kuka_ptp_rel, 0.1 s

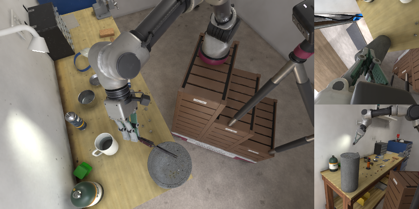R joints -72 34 67 29 61 61, 445 618 1102, -31 44 -84, -7 -90 -44, 2. Camera 301 731 1611, 18 -43 -89, -93 -36 -2

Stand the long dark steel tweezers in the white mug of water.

PTP_REL {A1 0.02, A2 0.35, A3 -1.44, A4 -1.69, A5 0.08, A6 -2.57}
GRIP(0.3)
